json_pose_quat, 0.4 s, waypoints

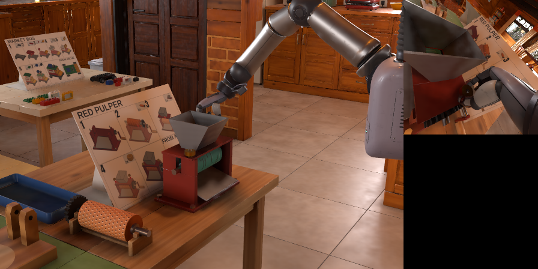R 573 -258 171, 0 20 -98, 96 26 5, 15, tips 13 20 105, 12 58 106, 5 36 62, -9 34 56. Base. Camera 209 1218 656, 24 -92 -32, -97 -25 1
{"arm": {"position": [0.573, -0.258, 0.171], "rotation": [0.062, -0.601, -0.793, -0.080], "gripper": 0.015, "thumb": [0.013, 0.020, 0.105], "index": [0.012, 0.058, 0.106], "middle": [0.005, 0.036, 0.062], "ring": [-0.009, 0.034, 0.056]}, "base": [0.000, 0.000, 0.000]}

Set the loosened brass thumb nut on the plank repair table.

{"arm": {"gripper": 0.000, "thumb": [0.015, 0.040, 0.099], "index": [0.015, 0.037, 0.099], "middle": [0.005, 0.036, 0.059], "ring": [-0.009, 0.034, 0.053]}}
